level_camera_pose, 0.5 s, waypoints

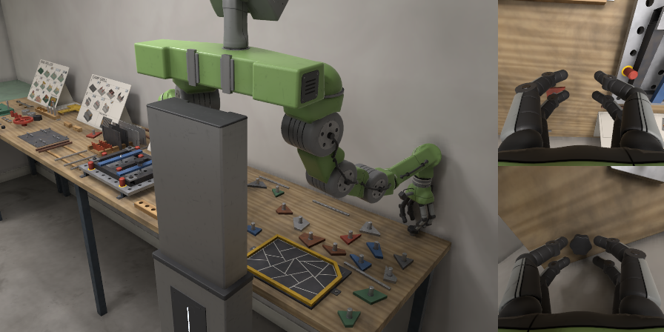R 587 819 1337, 1 100 0, -45 0 90, 38, tips 18 -27 147, 18 27 147, -18 27 147, -18 -27 147. L -298 718 1631, 0 100 -1, -75 0 66, 39, tips 18 27 146, 18 -28 146, -18 -27 146, -18 27 146. Base. Camera 873, 0 41 91, 100 0 0
R647705584501600500455500590038t500500500i500500500m500500500r500500500 L426679658500600499425500566039t500500500i500500500m500500500r500500500 B500500500

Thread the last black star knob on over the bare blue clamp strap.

R646710584502600503449499586037t500501500i500501500r500499500 L426679658500600499425500566038r500499500
